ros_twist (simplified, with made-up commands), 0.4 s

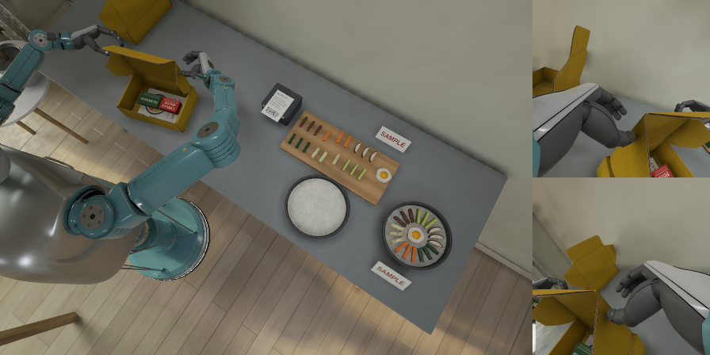R 610 -126 209, -10 90 -42, 99 10 -2, 35, tips 14 22 124, 21 72 126, 4 72 125. L 605 146 209, -7 -90 -43, -100 7 2, 35, tips 14 -22 125, 21 -72 125, 4 -72 125. Base. Camera 109 -642 1066, 24 13 -96, 33 -94 -5

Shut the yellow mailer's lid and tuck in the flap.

right_twist: {linear: {x: -0.046, y: 0.025, z: -0.005}, angular: {x: -0.02, y: -0.32, z: 0.32}}
right_gripper: {position: 0.035}
right_thumb: {thumb_x: 0.002, thumb_y: 0.002, thumb_z: 0.002}
right_index: {index_x: 0.000, index_y: 0.000, index_z: 0.000}
right_middle: {middle_x: 0.000, middle_y: 0.000, middle_z: 0.000}
left_twist: {linear: {x: -0.045, y: -0.026, z: -0.005}, angular: {x: 0.02, y: -0.33, z: -0.33}}
left_gripper: {position: 0.035}
left_thumb: {thumb_x: 0.002, thumb_y: -0.001, thumb_z: 0.001}
left_index: {index_x: 0.000, index_y: 0.000, index_z: 0.000}
left_middle: {middle_x: 0.000, middle_y: 0.000, middle_z: 0.000}
cmd_vel: {linear: {x: 0.000, y: 0.000}, angular: {z: 0.000}}
